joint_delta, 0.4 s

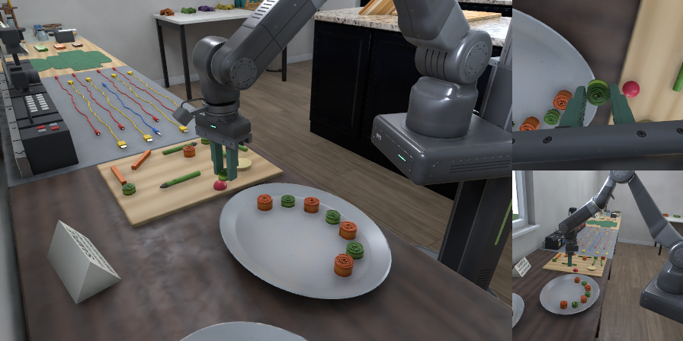R joints -20 51 79 -1 50 -20, 601 124 91, 1 -1 -100, 64 -77 1, 29. Torso joints 452. Camera 631 793 461, -12 -87 -49, -99 15 -2

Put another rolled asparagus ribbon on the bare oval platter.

R426521545503436572498
